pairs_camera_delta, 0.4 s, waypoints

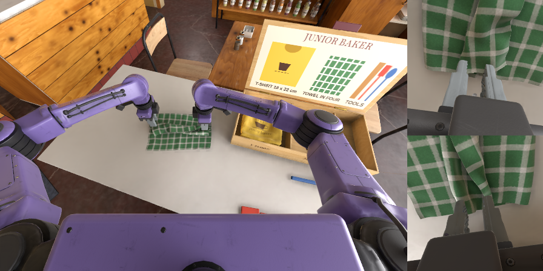R 4 -49 701, 0 43 90, 0 -90 43, 22. L -227 -64 713, 0 46 89, 0 89 -46, 22. Base. Head 0 60. Camera 639, 0 -50 -87

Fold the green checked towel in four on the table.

R: position x=+1 y=-3 z=-22 rotation rx=-3.3 ry=+0.0 rz=+0.0 | L: position x=-3 y=-1 z=-25 rotation rx=+0.3 ry=+0.0 rz=+0.1 | base forward=+0 left=+0 turn_left=+0.0 | head pan=+0.0 tilt=-0.2
